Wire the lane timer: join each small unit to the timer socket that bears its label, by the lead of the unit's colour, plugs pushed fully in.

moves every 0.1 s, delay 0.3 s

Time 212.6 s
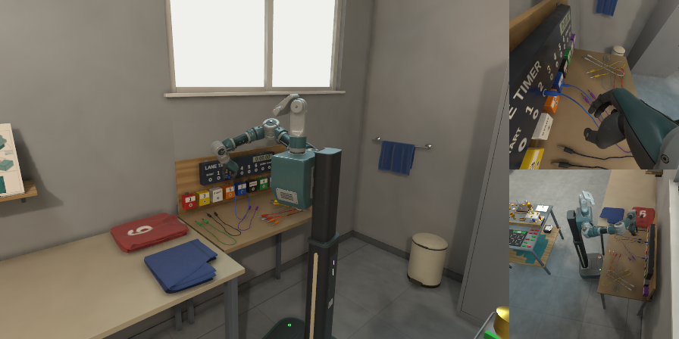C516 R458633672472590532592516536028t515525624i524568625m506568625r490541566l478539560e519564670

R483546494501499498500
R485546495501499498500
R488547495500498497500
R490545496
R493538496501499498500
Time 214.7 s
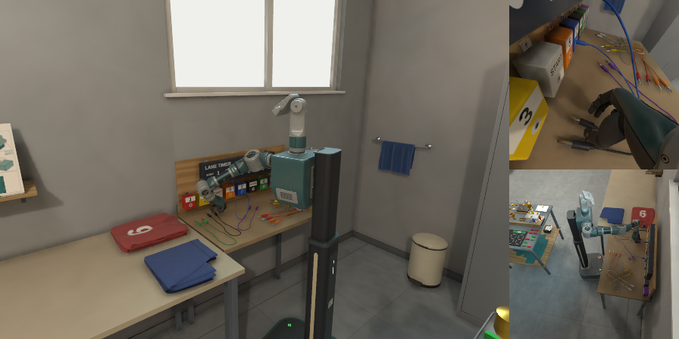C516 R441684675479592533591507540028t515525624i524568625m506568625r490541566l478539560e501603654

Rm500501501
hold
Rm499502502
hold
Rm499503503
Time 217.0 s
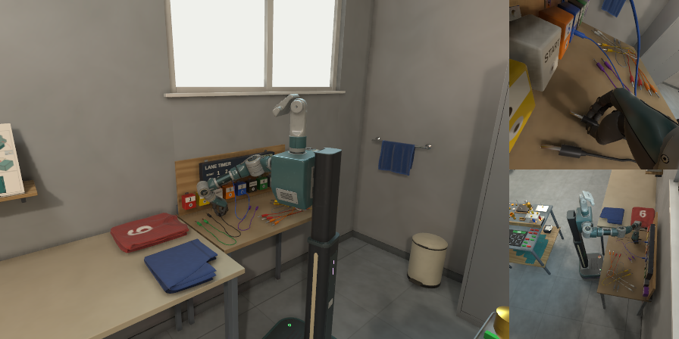C516 R447687672493598517592500539008t516536623i524557624m506560624r490541561l479540555e502608654

R501503498t500506498i499497499m500497498
R501501499t500502500i500499500m500499500r500500501l500500501
R501500499t500499500i500501500m500501500
R501500499i500501500m500501500
R502500498t500499500i500502500m500502500
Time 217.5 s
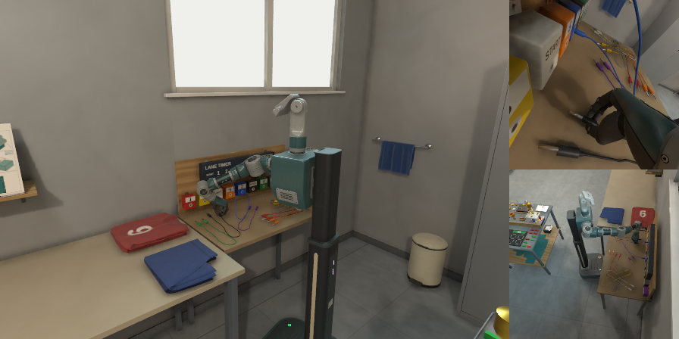C516 R447686672493599516592500539009t516535623i524558624m507560624r490542557l479540552e502608654

R502503498t500498500i500503500m500503500
R501505499t500497500i500504500m500503500
R501504499t500497500
Rt500497500m500503501
hold
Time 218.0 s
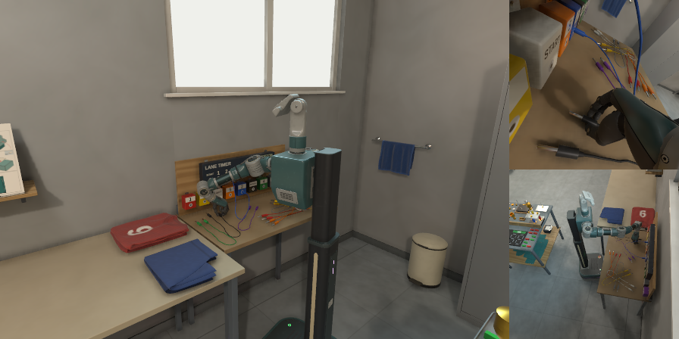C516 R447687672494599516592500539014t516532624i524561624m507562623r490541559l479540554e502609654

Rt500497500
Rm500504502
hold
Rm500505502
Rt500498501m500505503
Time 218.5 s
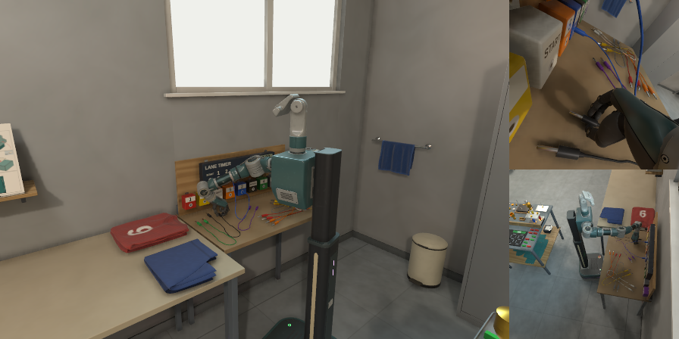C516 R447687672494599516592500539017t516531623i524563624m507562623r490541559l479540554e502609654

Rm500506503
hold
hold
R501502500501497499500t499496502i500502501m500507504r500499505l500499504
R501501501502494498500t499501501i500498501m500500503r500499507l500499506
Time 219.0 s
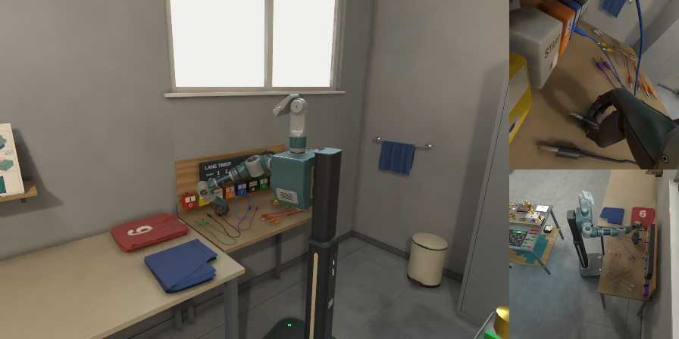C516 R447687672494599516592500539018t516530623i524563624m506562623r490541559l479540554e502609654

R501501501502494497500t499502501m500499502
R501502500501495497500t499505500i500495500m500497501
R501503499i500495500m500496500
Rt500506500i500495500m500495500
Rt499501500i500499500m500495500
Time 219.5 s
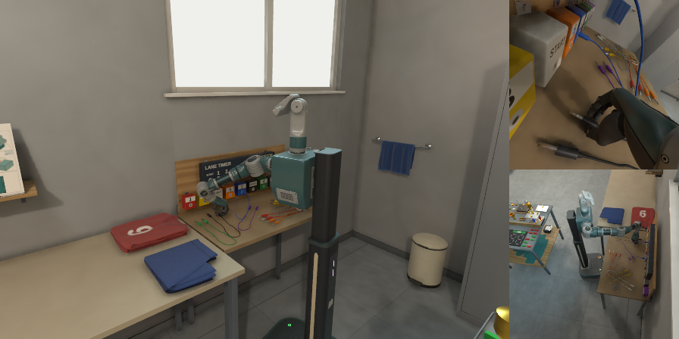C516 R447687672496598517589496546016t515530625i524561625m506561625r490540566l478539560e501608654

Rt500505498i499498499m500499499
Rt501513496i499494498m500496498r500500498l501501498
Rt501521493i498491497m500494497r500500497
Rt502521492i498490496m499492496l501500497
Rt501521493m499491496r500500497l501500497
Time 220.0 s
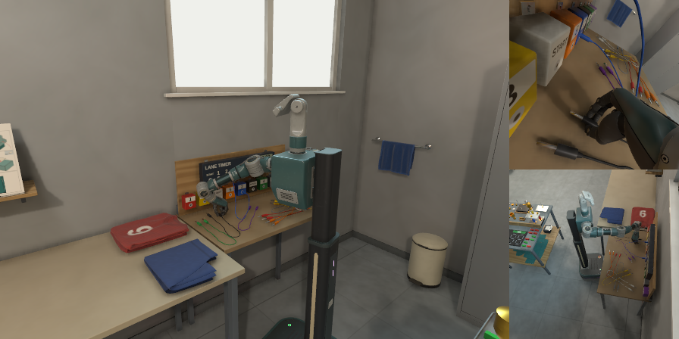C516 R447687672496598517589496546011t516532624i524558625m506559625r490540566l479539559e501608654

Ri498490496r500500497
R503500496t502520493r500500497l500500498
R506498492r500500497l500500498
R509495488
R511493486r500501497l500501498e506497510
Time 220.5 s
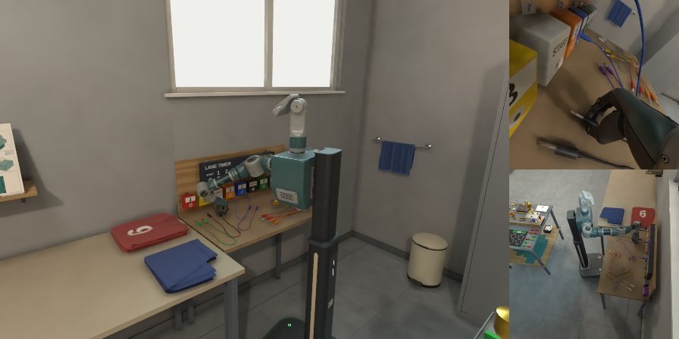C516 R448687672496598517588495546009t515534624i523558625m506558625r490540561l479540555e502608654

R513491483e507497511
R514489482501500500500
R515486480r499501498l500501498
R516483480
R512479486499501500500
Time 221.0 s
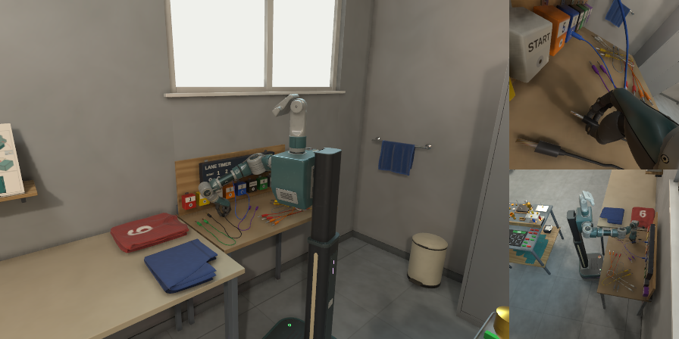C516 R453684665496598517588495546009t515534624i523558625m506558625r491541558l479540553e505605660

R506472493499502501500e504478508
R506463497500503502500r500501500e506468510
R510454498501503503500
R517451500500503503500
R521452502500503503500e516446511
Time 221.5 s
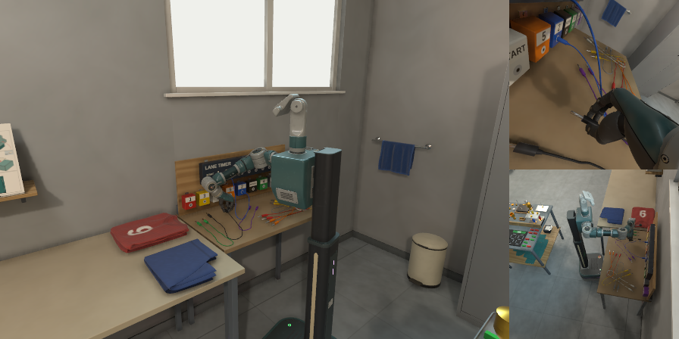C516 R459671659494598517589497545009t515534624i523558625m506558625r490542556l478541551e508595666

R525455505501503503500e518435506
R528457507501504503500e525446509
R533462510500504503500e534465516
R536467515500504503500e538465514
R538472519500503503500e541469513
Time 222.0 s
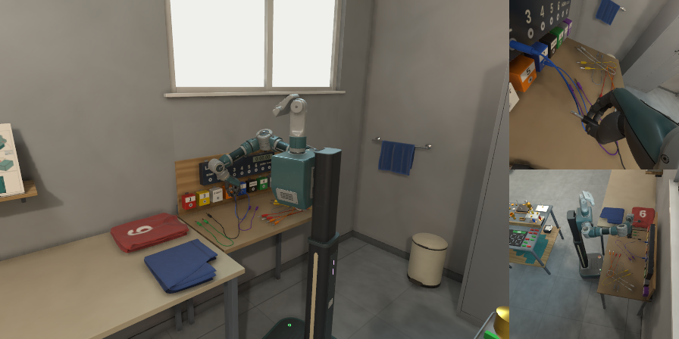C516 R470647661489598519592503540009t515534624i523558625m506558625r490542556l478541551e519570673

R538476522501503503500
R539483526501504503500
R539489530501504503500
R538495533501503502500
R535500535501503502500
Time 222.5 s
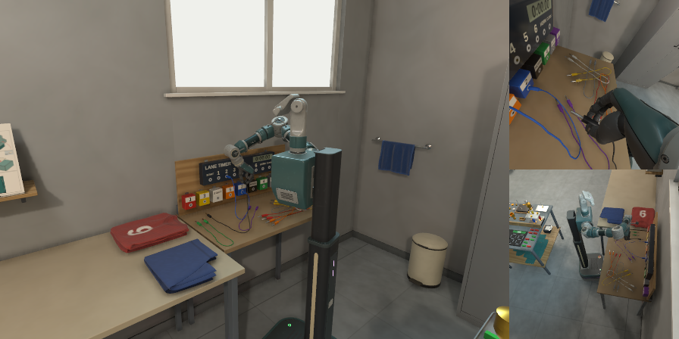C516 R489633673484597520594509534009t515534624i523558625m506558625r490542556l478541551e542557681

R532505537501504503500
R530510539501504503500
R527514540501503503500
R524517540502503503500
R521520540502504503500
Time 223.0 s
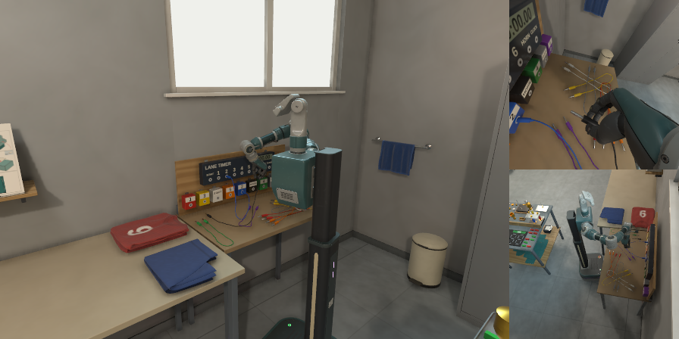C516 R507634692480595522595514528009t515534624i523558625m506558625r490542556l478541551e567561689

R519522540502504503500
R516525540501504503500e520525504
R514527539501503503500e517529504
R512529538502503503500e512526503
R509531537502503504500e505525503
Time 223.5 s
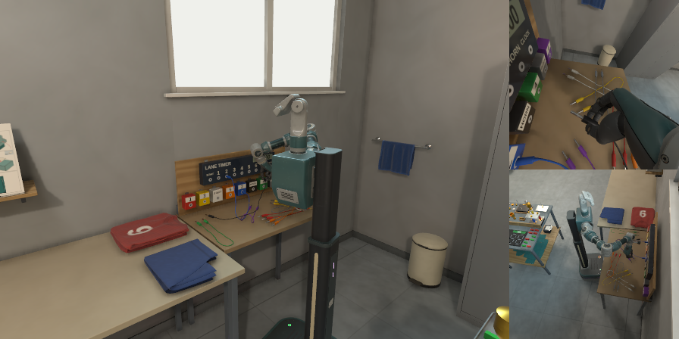C516 R517645714476594525596519523009t515534624i523558625m506558625r490542556l478541551e581571691

R507533535502504504500e500524503
R505534533502504503500
R502530526502503503500t501520493i499490497
R499524517
R495514504501497502500
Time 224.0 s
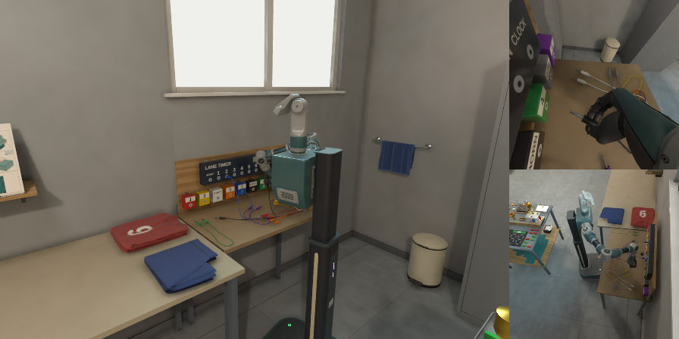C516 R522662734473592528596523517009t515534624i523558625m506558625r490542556l478541551e583584693

R491506495500492501500
R488502490500487501500
R487503490500484500500
R488503490500483500500
R488503490500483500500
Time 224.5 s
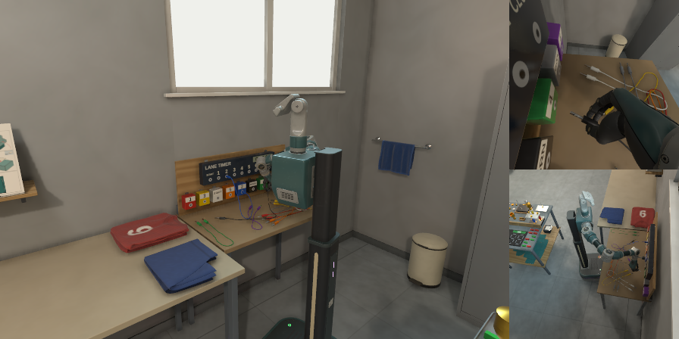C516 R518670737468591526593526526009t515534624i524557626m506559625r490543556l478541551e580586693

R488503490500483500500
R488503491500484500500
R489502492500486501500
R491502492500488501500
R495501494500493500500e499498500
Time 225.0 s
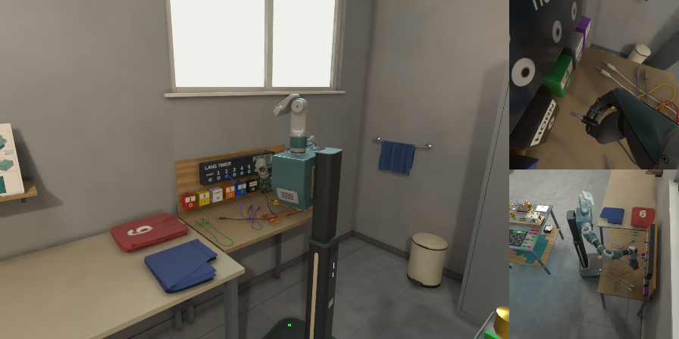C516 R512672732462591515581525552009t515534624i524557626m506559625r490543556l478541551e581587693

hold
hold
hold
hold
hold
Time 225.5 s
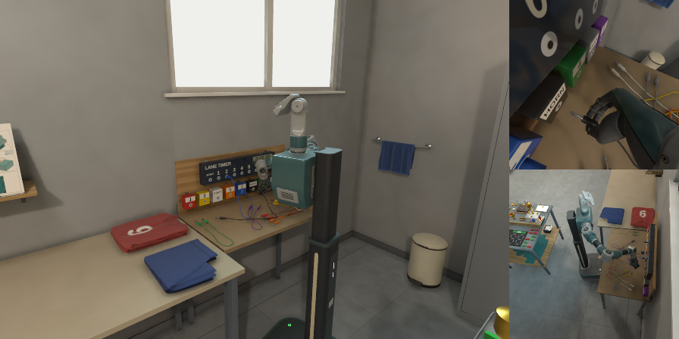C516 R509673730460591511575526561009t515534624i524557626m506559625r490543556l478541551e581586693

R496498503501501501500
R492498508501502501500
R491499509501502501500
R492499507501502501500
R495499505
R496498504
R497498502
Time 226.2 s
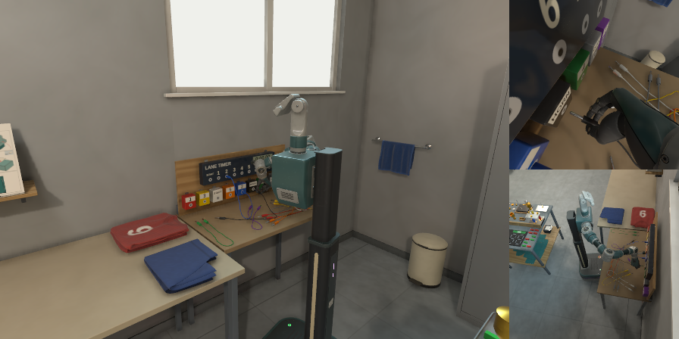C516 R506672734459590513576526560009t515534624i524557626m506559625r490542556l478541551e578587693

R498498502
R499499501
R499499500t503519493i498490496
hold
hold
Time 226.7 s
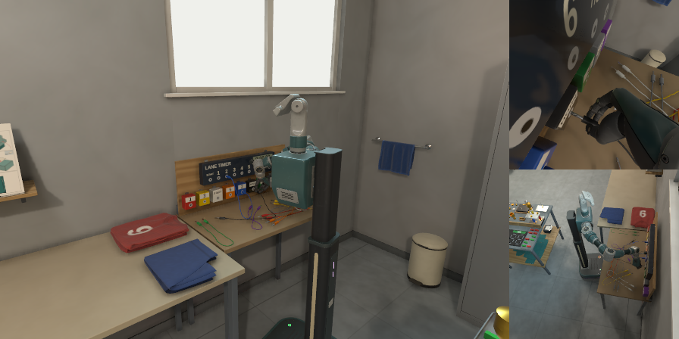C516 R504672736459590514577526559009t515534624i524557626m506558625r490543556l478541551e576587693

R501497500
R501495502501500501500
R500495503502501502500
R499496502503501502500
R498497502503501502500
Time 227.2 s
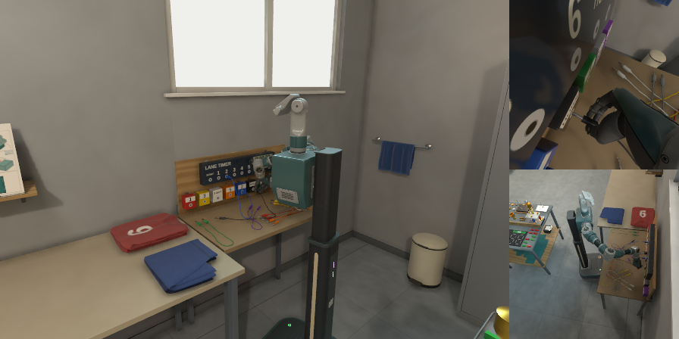C516 R504672737459590514576526559009t515534624i524557625m506558625r490543556l478541551e576587693

R497498502503501502500
R497499503
R497499503
hold
hold
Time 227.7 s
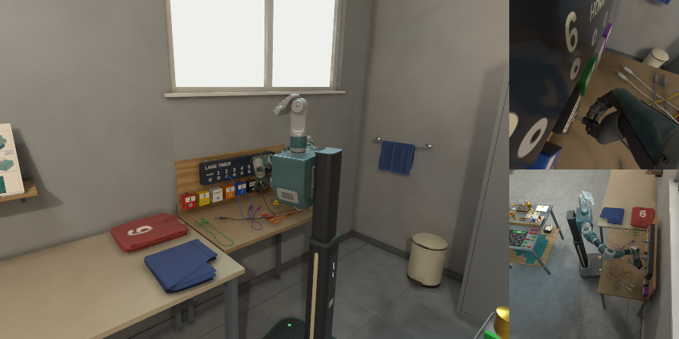C516 R503671738456588518576526559008t514534624i524556625m506558625r490543556l478541551e576587693

hold
R499500499t502510497i499496499m500495498
R500500498t500501500i500500501m500499500
R500501497500501500500t500499500i500501500m500501500
R501503496501503500500t500499500i500502500m500502500
R502503493501507501500t500499499i500503499m500503499
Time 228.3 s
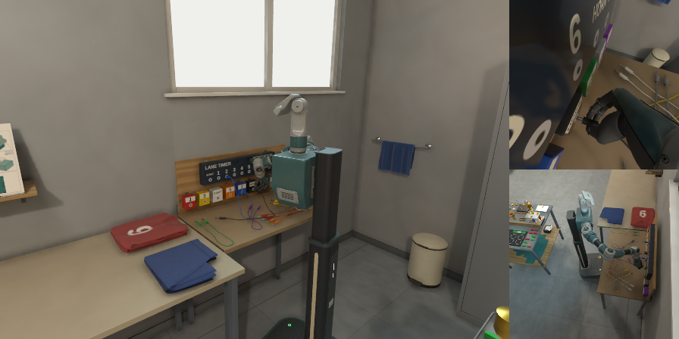C516 R503671739456588518577526559009t514533624i524556625m506558625r490543556l478541551e576587693

R505503489502511501500t500498500i500503500m500503500
R507501487502514501500t500497499i500503499m500503500
R507501486503515501500t500498500i500502500
R506500488503514501500t500499500i500504500r500499504l501498502
R504500491502512501500l500498505e493499500
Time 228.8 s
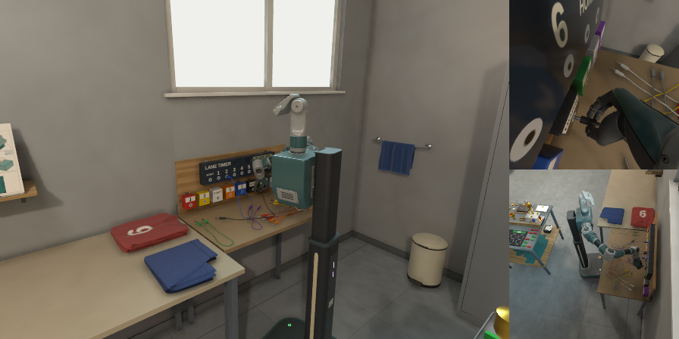C516 R504672737458587525583526550015t514530624i524559625m506562625r490543556l478541551e575588694

R502499495501508501500t501501500m500501500r500497505l500499504
Rr500499505l500499503
Rr500499505
Rr500501503l501500502
Rt500502500i500499500m500498500r500500503l501500504
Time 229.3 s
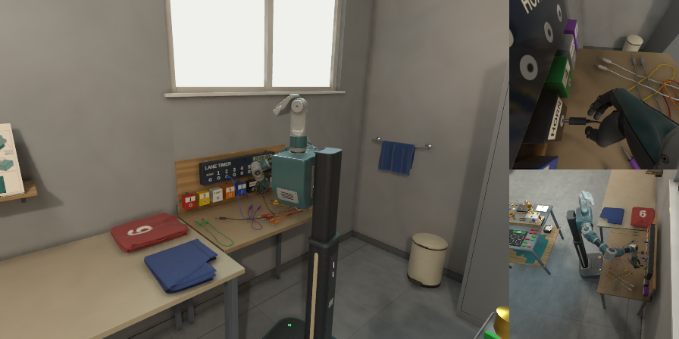C516 R507672733462585536591526533020t515529624i524563625m506564625r490540562l478539555e572588694

Rt500504500i500497500m500496500
R500500499500499500500r500500501l500500502
Rt500504500i500496500m500496500
Rt500504500i500496500m500496500
Rm500496500
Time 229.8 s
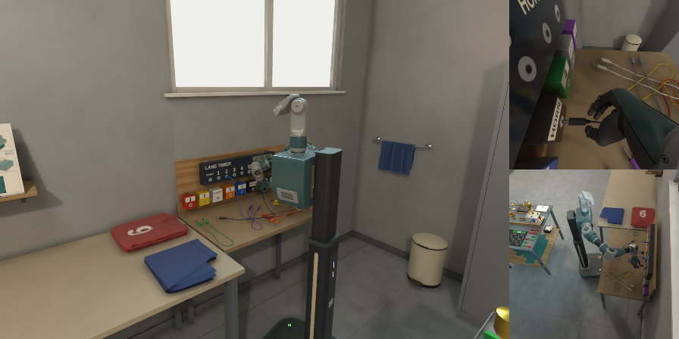C516 R507672733462585536591526533015t515532624i524562625m506562625r490540566l479539559e572588694

Rt500504500i500496500m500496500
R500499499t500504500i500496500m500496500
R500499500t500499500i500496500m500496500
R498499501i500496500m500496500
R497499502i500498500m500495500
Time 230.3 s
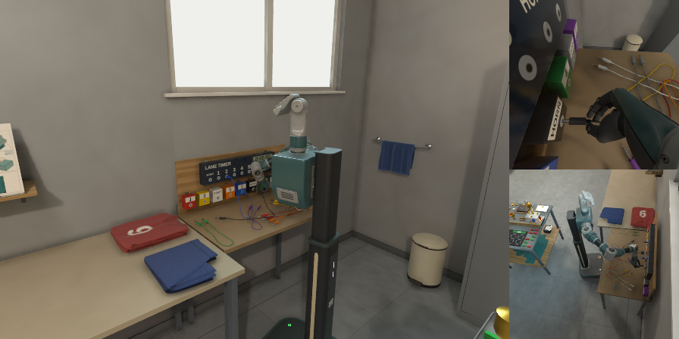C516 R507672733462585536590526534005t515536624i524557625m506556625r490540566l479539559e572588694

R495499503500500500500i499501500m500495500
R493498505m500495500
R492498505t501507498i499497499m500498498
R492498506500500500500t503520493i498489496m499493495r500500497l500501498
R492498507t507530487i496482493m499488491l501500497
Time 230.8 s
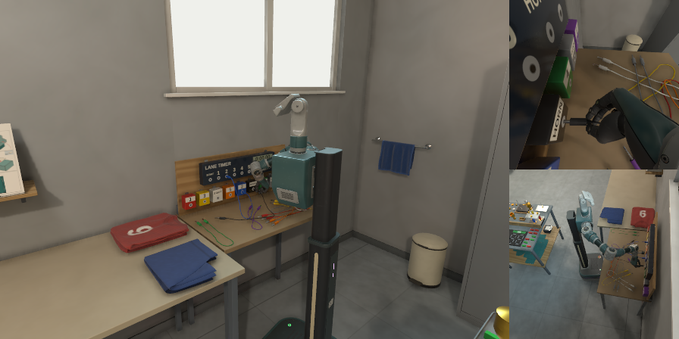C516 R506672734462586535591526533002t514535624i524554625m506550626r490540566l479539559e571588694

R492498507t508531485i496481492m499486491r500500497l501501497
R493498506r500500497l501501498
R494498505t508528486r500500497l501500498
R495497503r500500497l500500498
Rt508528486i490483493m499486492r500500497l500500498
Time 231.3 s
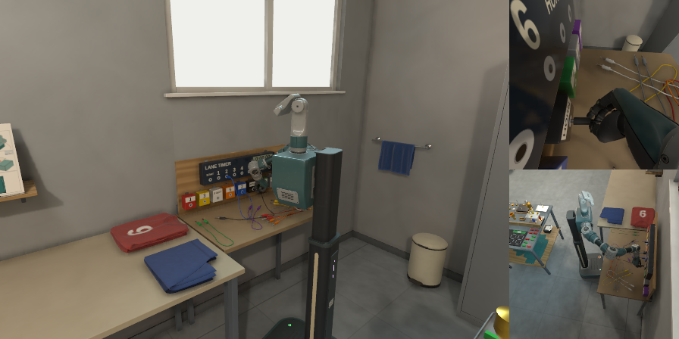C516 R503672737463586535591526533000t511541622i527555626m505548624r490540563l479540556e568588693

Rl500500498
Rr500501497l500501498
Ri491481492r500500498
R499498500t507519492i493488495m499493495r500500501l500500501
R501500499t505501499i495502499m500506499r500498503l501498503
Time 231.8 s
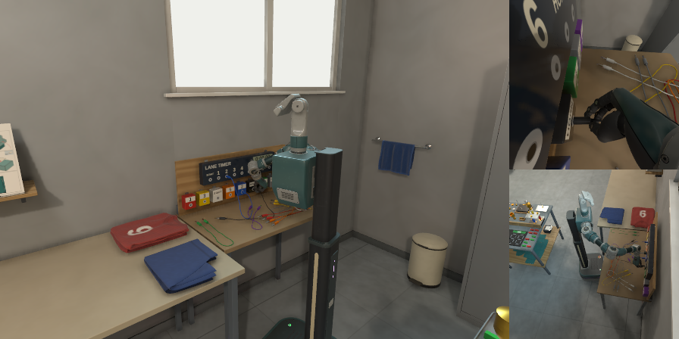C516 R503672737463586535591526533000t511541622i528555626m506549625r490540559l479540553e567589693

R501500498t504488502i497509499m500516501r500500505l500499505
Rt504486502i500511499m500516501r500500504
R502498499t504484503i500509499m500511501l500500502
Ri499504500r500500502l500500502
R502499497t500498500i499500500r500500502
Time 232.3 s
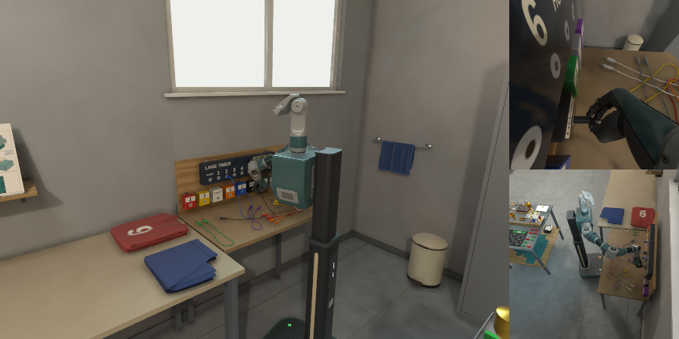C516 R503673737462586535590526534008t513537623i524560626m507559625r491540562l479539556e568589694

Rt499502500l500500502
Rr500500502
hold
hold
R501497497t500502500i500498500m500498500
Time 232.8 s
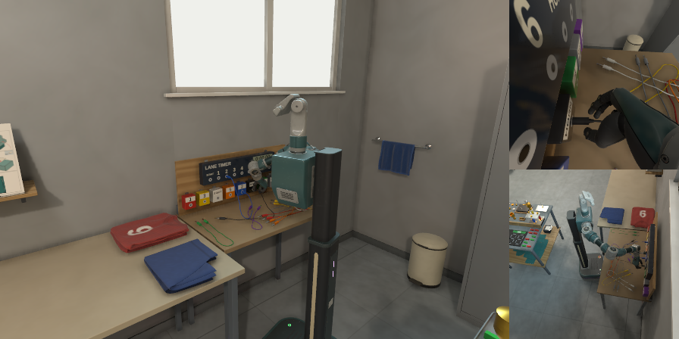C516 R503673737462586535590526534024t515527625i524566625m507566625r490540565l478539559e569588694

R502496496t501506498i499497499m500498499r500500499
R503497495t500501500i500498500m500498500r499500500
R503498496
R502499496
R502499497
hold
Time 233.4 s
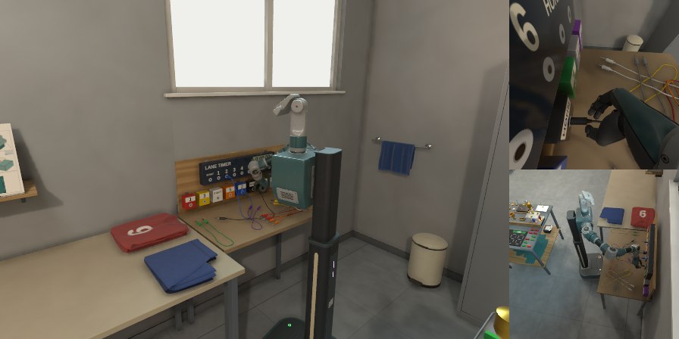C516 R504672736462586535590526534018t515531624i524564625m506564625r490540566l478539559e570588694

hold
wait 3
Rt500506500i500495500m500495500
R500499498501501500500
Rt500506500i500495500m500495500
Rt500506500i500494500m500495500
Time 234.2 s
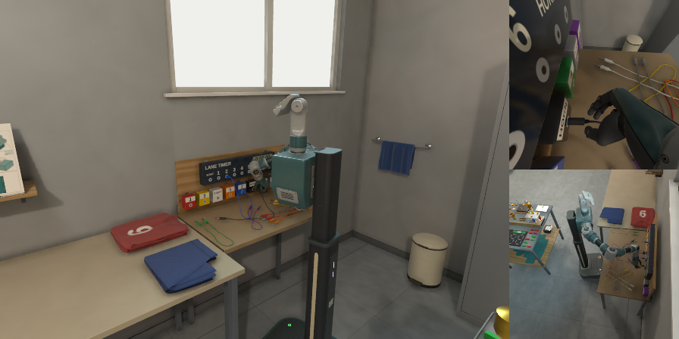C516 R505672735462586535590526534018t515530625i524563625m507563625r490540566l478539560e571588694

R500499499t500505500i500495500m500495500
Rt500505500i500494500m500495500
R499499500t500500499i500494500m500495500
Rm500495500
R498499501i499499499m500494499
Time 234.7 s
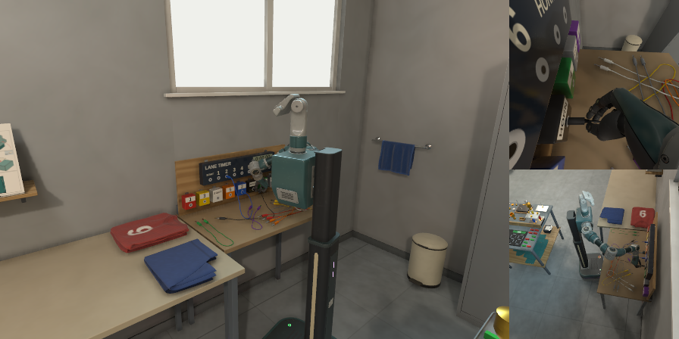C516 R505672735462585536591526533002t515538625i524555626m507555625r490540566l478539560e570588694

R497499503t501502500i499499499
R494499504t502514496i497491497m499495497r500501499l501500499
R492499505t505527490i496486494m498490494r501500497l501500497
R491499505t507536483i495481491m498486491
R491499505r500500497
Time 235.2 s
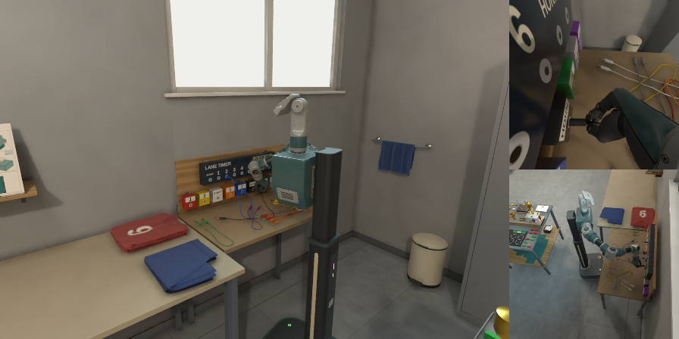C516 R504672736463586536591526533000t513536625i523551626m507549625r490540566l478539559e569588694

R493499505t508532484r500500497l501500498
R493499506r500500497l501500498
Rr500500497l500500498
Rr500500497l500500498
hold
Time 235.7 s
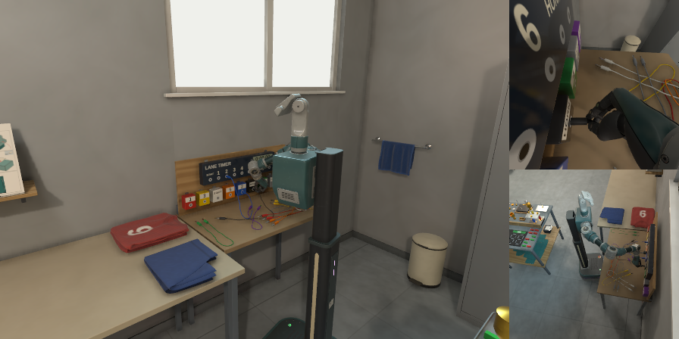C516 R504672736464586536591525532000t512540624i523553626m506548624r491540561l479539555e567589693

R492499507r500501498l500501498
R491499508
R490499508
R490499508501498502500r499501499l500501499
hold
hold
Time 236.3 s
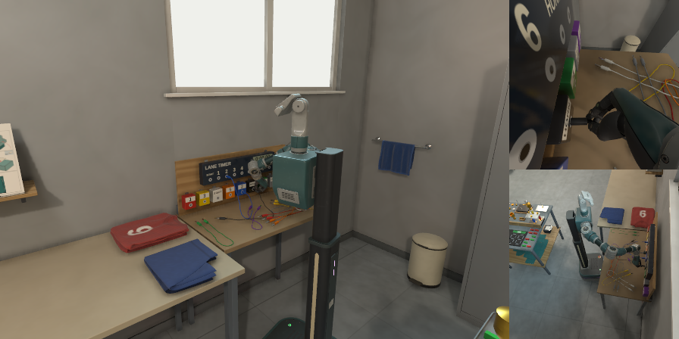C516 R504672737464586536591525532000t512540624i523553626m506548624r491540558l479540552e567589693

R496499503t507531484r500501499l500501499
R500499498t506521490i497487494m499495495r500500501l500500501
R501499498t504501498i500503499m500509500r500501504l500500503
R500498498t503487501i501513500m501516501r500499505l501497505
R500497498t502484501i501515499m501519502l501498506
